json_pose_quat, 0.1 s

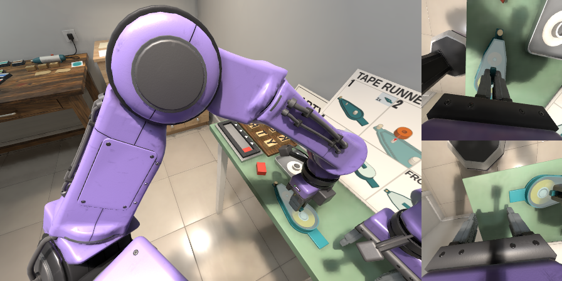R 383 -147 63, 0 0 -100, 49 87 0, 65. L 442 -2 36, 0 0 -100, 87 -50 0, 11. Base. Camera 116 49 491, 58 43 -69, 60 -80 0
{"right": {"position": [0.383, -0.147, 0.063], "rotation": [0.001, 0.251, 0.968, 0.001], "gripper": 0.065}, "left": {"position": [0.442, -0.002, 0.036], "rotation": [0.001, 0.865, 0.502, -0.001], "gripper": 0.011}, "base": [0.000, 0.000, 0.000]}

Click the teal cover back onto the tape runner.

{"right": {"rotation": [0.000, 0.252, 0.968, 0.001]}, "left": {"position": [0.442, -0.002, 0.034], "gripper": 0.051}}
